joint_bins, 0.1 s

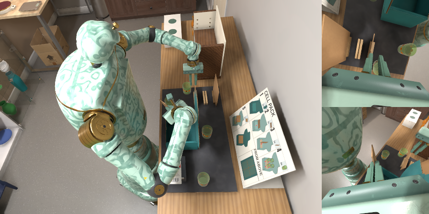R joints 42 30 -47 122 126 -101 -31, 278 -11 284, -37 68 -63, 73 63 25, 2. L joints 45 55 -53 104 109 -96 -22, 416 247 160, -1 -34 -94, -100 1 0, 16. Torso joints 490. Base. Camera 351 -621 1158, -10 57 -81, 99 1 -12

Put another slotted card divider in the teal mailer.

142 128 117 130 133 116 133 0 131 124 121 124 118 120 136 38 128 128 128 128
